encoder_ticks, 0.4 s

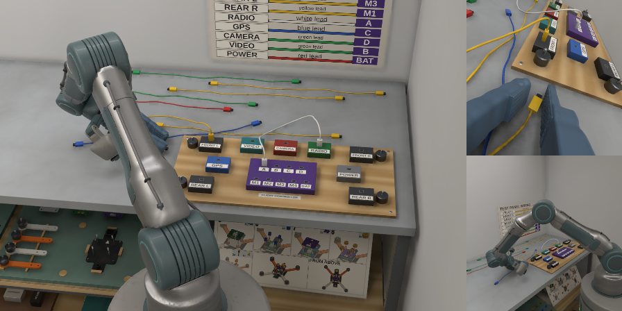R joints -14 50 89 -41 89 -37, 536 -38 800, -37 -78 -52, -92 37 10, 20. Torso joints 27. Base. Camera -881 94 1964, 74 -17 -65, -24 -97 -3
1883,2614,3058,1579,3055,1625,20,27,0,0,2048

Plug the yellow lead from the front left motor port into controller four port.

1865,2632,3047,1550,3114,1638,29,26,0,0,2048
